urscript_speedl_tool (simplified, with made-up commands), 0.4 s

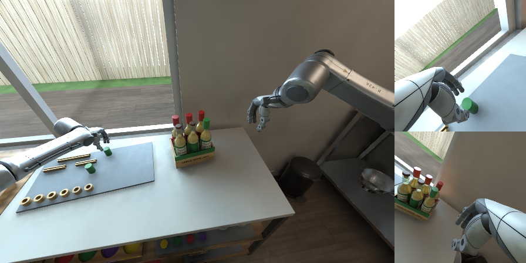R 226 355 461, 0 100 0, -17 0 99, 35, tips 14 25 134, 26 76 136, 7 77 135, -11 44 71. L -519 600 589, 0 100 0, 6 0 -100, 42, tips 14 -22 135, 25 -79 136, 7 -81 135, -11 -43 71. Base. Camera 1487, 0 65 76, 100 0 0

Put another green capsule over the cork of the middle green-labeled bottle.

right: speedl(in_tool([0.000, 0.000, 0.000, 0.00, 0.00, 0.00]), a=5)
right: rq_move(169)
right: set_thumb([0.000, 0.000, 0.000])
right: set_index([0.000, 0.000, 0.000])
right: set_middle([0.000, 0.000, 0.000])
right: set_ring([0.000, 0.000, 0.000])
left: speedl(in_tool([0.002, 0.001, 0.067, 0.00, 0.00, 0.00]), a=5)
left: rq_move(192)
left: set_thumb([0.002, -0.012, 0.000])
left: set_index([0.001, 0.017, 0.000])
left: set_middle([0.000, 0.013, 0.000])
left: set_ring([0.000, 0.000, 0.000])
set_base([0.000, 0.000, 0.000])
